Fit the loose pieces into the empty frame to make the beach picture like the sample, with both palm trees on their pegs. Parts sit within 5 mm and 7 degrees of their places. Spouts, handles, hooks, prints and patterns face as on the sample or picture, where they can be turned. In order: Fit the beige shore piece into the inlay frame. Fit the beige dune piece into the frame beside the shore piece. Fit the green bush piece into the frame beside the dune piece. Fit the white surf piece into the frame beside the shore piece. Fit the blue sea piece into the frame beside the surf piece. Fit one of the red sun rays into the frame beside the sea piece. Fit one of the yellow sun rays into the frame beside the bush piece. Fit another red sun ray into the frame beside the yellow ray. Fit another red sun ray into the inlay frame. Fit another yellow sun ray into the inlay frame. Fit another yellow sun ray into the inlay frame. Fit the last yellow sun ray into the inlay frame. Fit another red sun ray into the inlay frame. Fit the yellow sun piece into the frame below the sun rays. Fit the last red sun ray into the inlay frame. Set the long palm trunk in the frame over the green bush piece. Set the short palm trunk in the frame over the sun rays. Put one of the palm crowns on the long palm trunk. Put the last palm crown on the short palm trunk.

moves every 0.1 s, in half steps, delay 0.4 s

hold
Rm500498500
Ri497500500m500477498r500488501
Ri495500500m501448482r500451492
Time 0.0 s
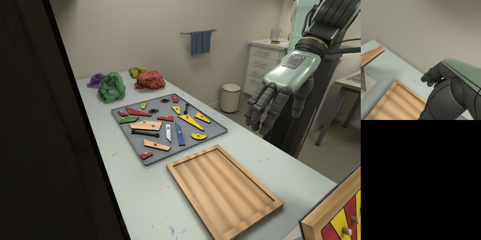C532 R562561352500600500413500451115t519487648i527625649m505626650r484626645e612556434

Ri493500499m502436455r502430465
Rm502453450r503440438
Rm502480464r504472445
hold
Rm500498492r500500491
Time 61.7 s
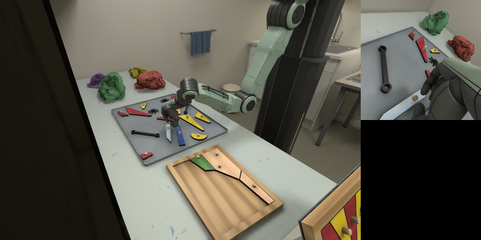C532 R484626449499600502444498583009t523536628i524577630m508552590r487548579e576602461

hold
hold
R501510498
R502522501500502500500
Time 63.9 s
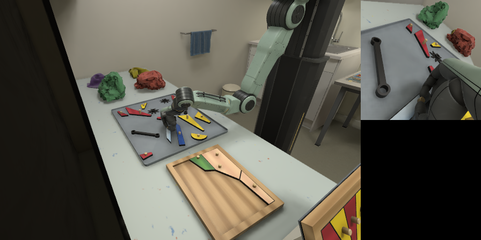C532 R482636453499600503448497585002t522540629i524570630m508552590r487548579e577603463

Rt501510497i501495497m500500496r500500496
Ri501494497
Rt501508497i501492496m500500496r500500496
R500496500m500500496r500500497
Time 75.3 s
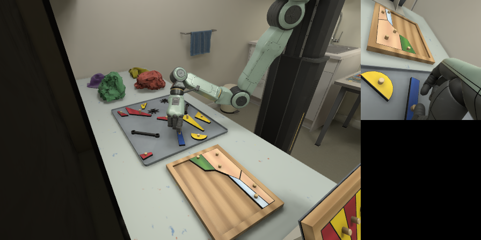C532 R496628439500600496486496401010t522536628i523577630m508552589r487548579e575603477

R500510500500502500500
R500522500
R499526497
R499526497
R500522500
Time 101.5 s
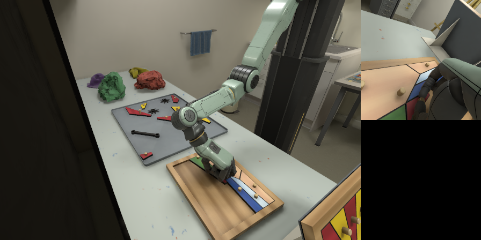C532 R533633369504600494588494452001t523541628i525568631m508554575r487552567e565564439

R500490500t500493500i499509499m500499506r500498505
R500482500t500496500i499507499m500499507r500499506
R500474500t500499500i499503500m500500507r500499506
R498470504t500502500m500500507r500499506
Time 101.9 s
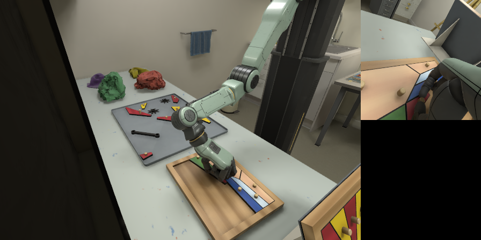C532 R533633369504600494588494452004t522539628i525569631m508554575r487552567e565564439

R494474519500506500500m500499506r500498505
R491480537502512501500m500499505r500498505
R488486560503520499500
R482488579501526498500
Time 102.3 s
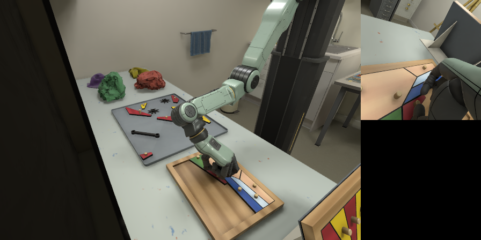C532 R533629369503600494588494452012t522535628i524577630m508553583r487551574e565565439

R479492591501530498500
R477496599503532499500
R477498601504534500500
R477498599503534499500
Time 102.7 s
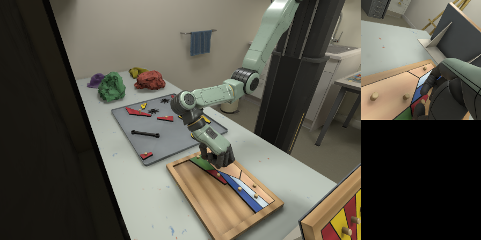C532 R530624379503600494581495442010t522536628i524577631m508552589r487548580e568570446

R475498600503532499500
R475498600504532500500
R475500600504534500500
R477502599503534499500
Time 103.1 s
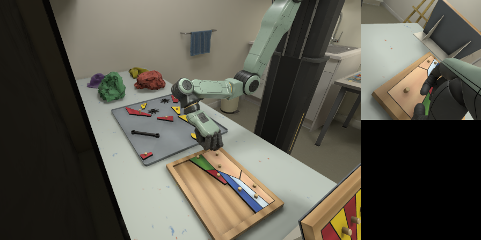C532 R525623401502600495564495423010t522536628i524577631m508552589r487548580e576577461

R477502599503532499500
R475504600503532499500
R474504602503534499500
R475506600503534499500
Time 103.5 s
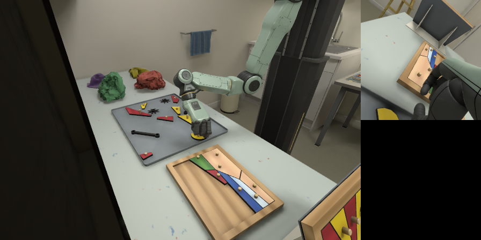C532 R519623424501600496542495409010t522536628i524577631m508552589r487548580e582581471

R475506600502532501500
R476506598504532502500
R479510591504530502500
R480512583502526501500
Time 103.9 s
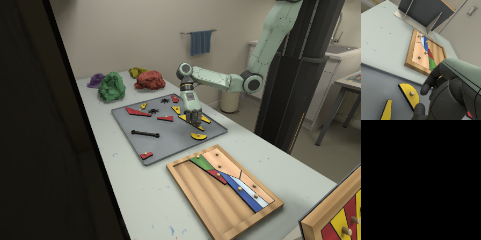C532 R514623446501600495517495402010t522536628i524577631m508552589r487548580e587582478

R483512565503520499500
R487512547503516499500
R490512528502510501500
R496510516502506501500
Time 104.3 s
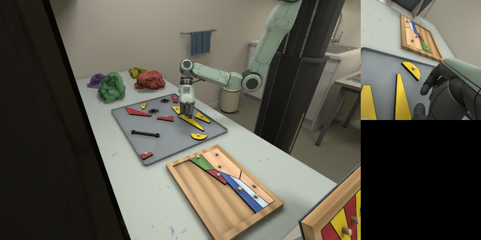C532 R509625467500600496494496400010t522536628i524577631m508552589r487548580e589583483

hold
hold
hold
R497508501
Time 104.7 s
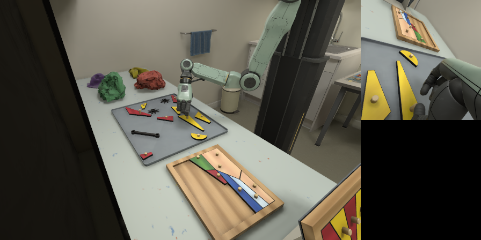C532 R507627476500600496483496402010t522536628i524577631m508552589r487548580e589583486

R497518501
R499522502
R500522500500498500500
R500518500
R498514499
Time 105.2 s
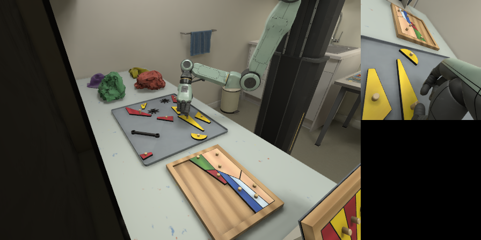C532 R507628477500600497482497402010t522536628i524577631m508552589r487548580e589583486

R500508500
R500504500
hold
hold
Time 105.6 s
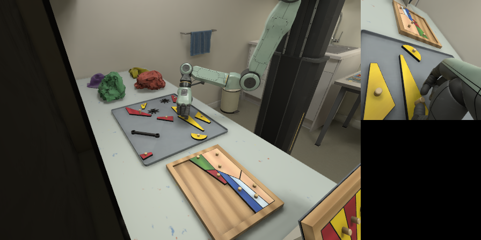C532 R506633477500600497483497401010t522536628i524577631m508552589r487548580e589583486

hold
Rt500503500i500497500
Rt500504500i500495500
Ri500495500
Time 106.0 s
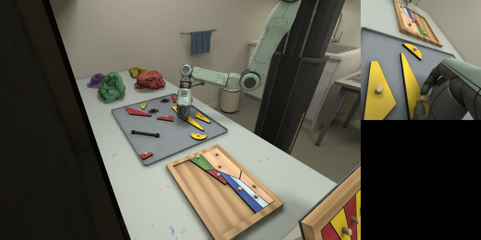C532 R506635477500600497483497401010t522536628i524577631m508552589r487548580e589583486

Ri501495500
Rt500502500i501495500
Ri501495500
Rt500499500i500498500
Rt500501499i500498498m500500499r500500499
Rt501505497i501495496m500500496r500500496
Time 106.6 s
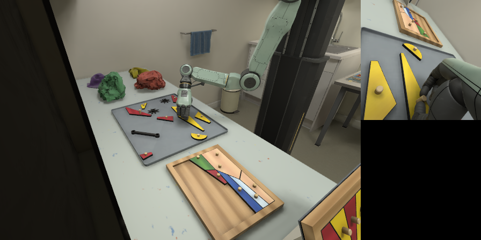C532 R506635477500600497483497401003t522540628i524571631m508552589r487548580e589583486

Rt501509496i501493496
R500498500t501508497m500500496r500500496
R500494500t501508497i501493497m500500496r500500497
R500486500m500500496r500500497
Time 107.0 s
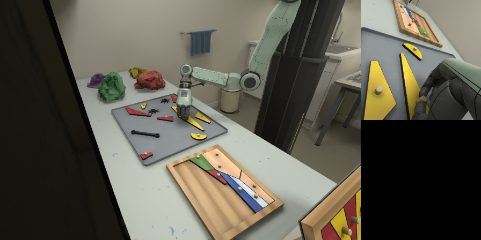C532 R506635477500600497483497401001t522540628i525568630m508552589r487548579e589583486

R500480500i502492496m500500496r500500497
R500474500m500500496r500501497
R500468500
R500466500m500500497r500501497
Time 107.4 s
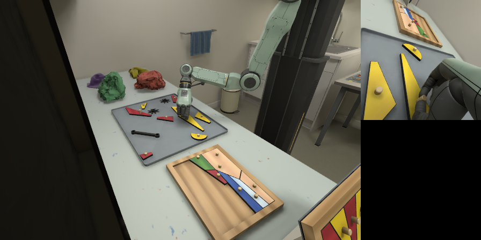C532 R506634477500600497483497401000t523542628i525567630m508553583r487548574e589583486

R500472500
R500480500m500501498r500501498
R500486500
R500492500t501508497m500501499r500502499
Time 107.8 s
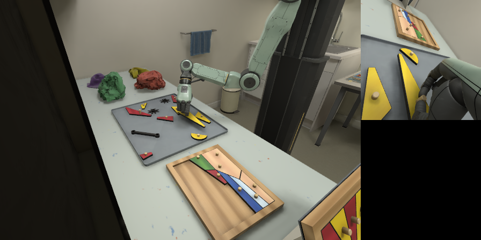C532 R506627477499600497483497401000t523542628i526567630m508553579r487549571e589583486

hold
hold
R502498481
R499494461500496500500
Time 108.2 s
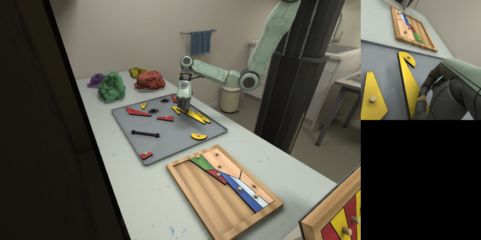C532 R506623477499600497483497401000t523542628i526567630m508554576r487550568e588582486

R500492439498494499500
R499492421497494501500
R500494409497492501500
R502492403498492499500
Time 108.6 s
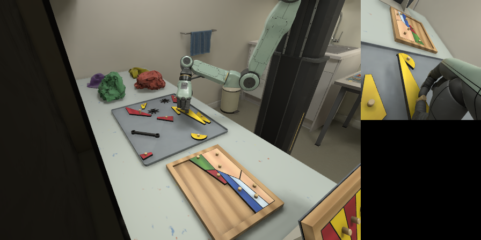C532 R507623474500600497484497401000t522542628i526567630m508554576r487552568e588582486

R501492400496492500500
R499494400496492500500
R499496400496492500500
R501498400496492500500
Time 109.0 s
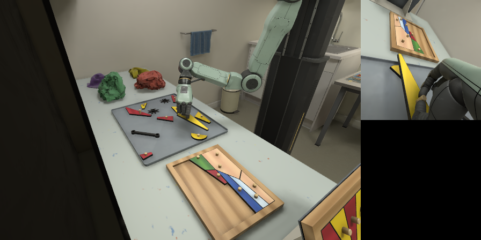C532 R506621456500600496489496401000t522542628i526567630m508554576r487552568e588583482

R501500400497492501500
R501500400497490501500
R499500400496490500500
R499502400496492498500
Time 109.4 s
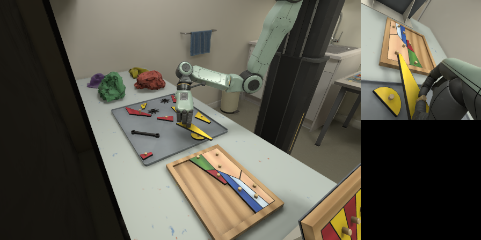C532 R506620433501600494496494400000t522542628i526567630m508554576r487552568e586582477

R500502398498492499500
R501504400497492501500
R500506409497492501500
R499506419497494501500
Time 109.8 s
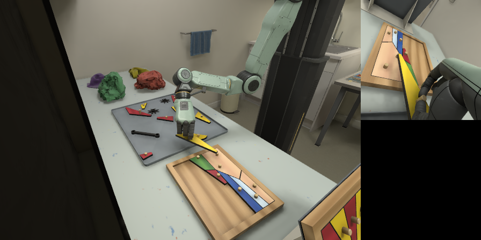C532 R506620411501600494503494400000t522542628i526567630m508554576r487552568e581580471

R499506436497496501500
R500508454
R501512472500498500500
R498516484
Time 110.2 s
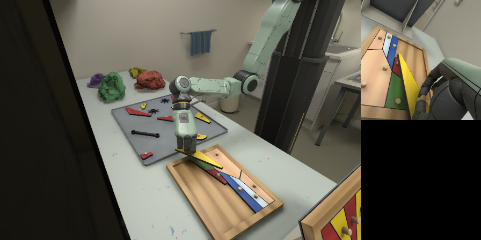C532 R507621390502600493509493401000t522542628i526567630m508554576r487552568e575577462

R499518493
R501516498
R500510500
R502508501
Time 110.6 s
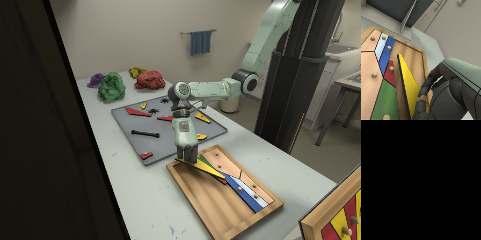C532 R507624381502600494511494401000t522542628i526567630m508554576r487552568e571574457

hold
hold
hold
R499502502497500501500
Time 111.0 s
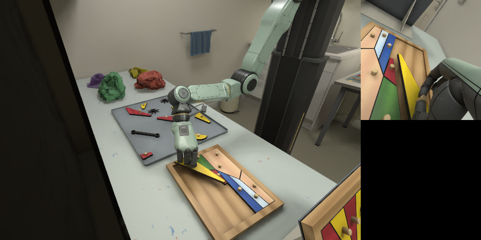C532 R506627380502600493511493401000t522542628i526567630m508554576r487552568e571574456

R497506501
R498508499
R498508499
R500510500
R500510500
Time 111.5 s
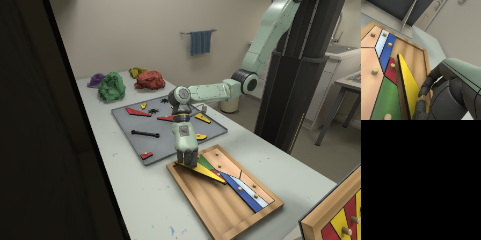C532 R507628380501600493511493401000t522542628i526567630m508554576r487552568e572575457

R502508501
R500508500
R501508503
R502504505
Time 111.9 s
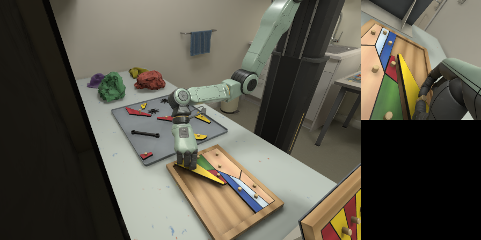C532 R506630380501600492511492401000t522542628i526567630m508554576r487552568e571574457

R503504508
hold
R501502503
hold
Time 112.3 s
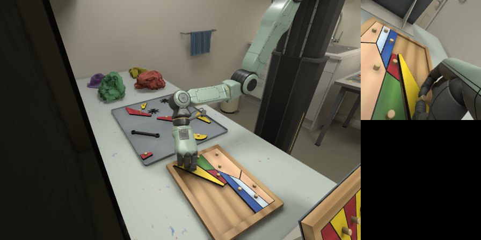C532 R506632380501600492511492401000t522542628i526567630m508554576r487552568e572574457

Rt502508497
hold
hold
R499498502t501505498i500495498
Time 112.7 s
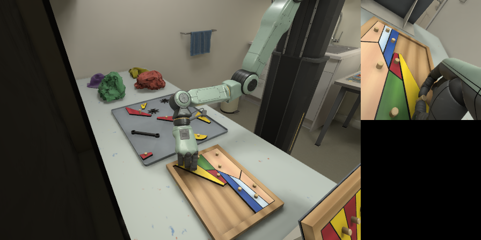C532 R507633381501600492511492401000t522542628i526567630m508554576r487552568e572575458

R497496501t500501500i500499500
R498496499t500499500i500501500
hold
Rt500499499i500501499
Rt500499499
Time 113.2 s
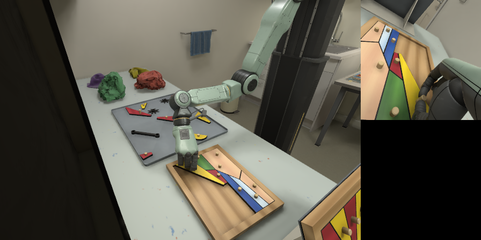C532 R507632382501600492511492401000t523542628i525567631m508554576r487552568e572575458

Rt500495500i500504499
R500492500t500494501i499508500m500499505r500498505
R502486501t500496501m500500507r500497508
R502480501t500499501i499504501m500500507r500497508
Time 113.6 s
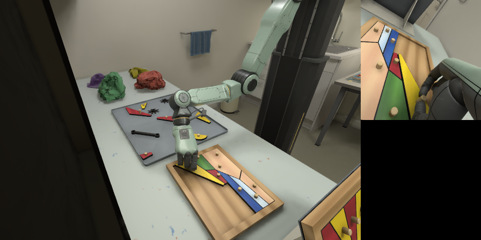C532 R507632381501600492511492401003t522540628i525570631m508554576r487552568e572575457

R499476502t500501500i499500500m500500507r500499506
R493476512500504500500m500499506r500500504
R485482524500512500500m500499505
R476488542500522500500
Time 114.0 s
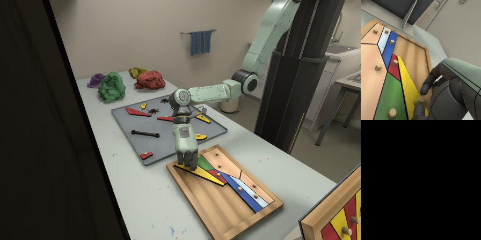C532 R507630382501600492511492401011t522535629i524577630m508553582r487549574e572575458

R464492559502530501500r500500501
R453494574503536499500
R446494586503542499500
R442494595502548501500
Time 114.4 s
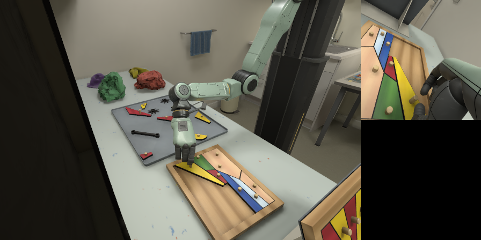C532 R504625385500600492505492400010t522536628i524577630m508552589r487549579e573576459

R437496602502552501500
R436496605503552499500
R436498605503552499500
R434500604504554500500
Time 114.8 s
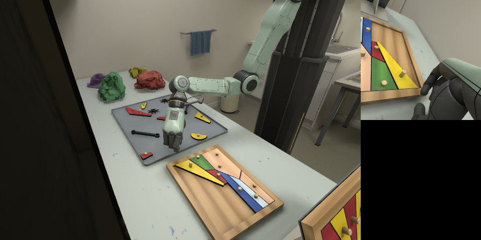C532 R493624403499600493475493403009t522536628i524577630m508552589r487549580e576578466

R434498604504554500500
R434498604504554502500
R434502604504552502500
R434502604503552499500
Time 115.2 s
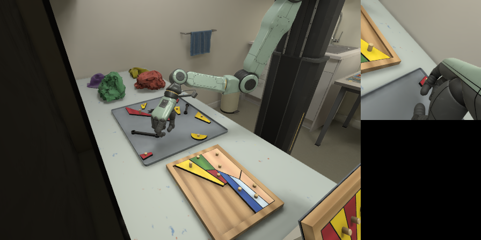C532 R479623426498600495439495421009t522536628i524577630m508552589r487549580e578580472

R435502603503554499500
R434504604502554501500
R435506603504552502500
R438504600504550502500
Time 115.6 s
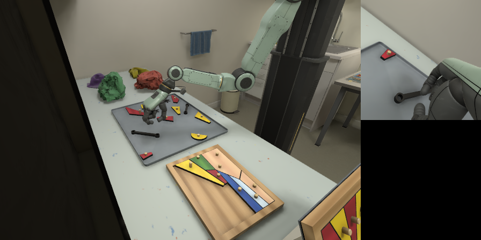C532 R464623450497600497412496452009t522536628i524577630m508552589r487549580e576579476

R441504592502548501500
R449508580502542501500
R457508566504534502500
R468510549504526502500
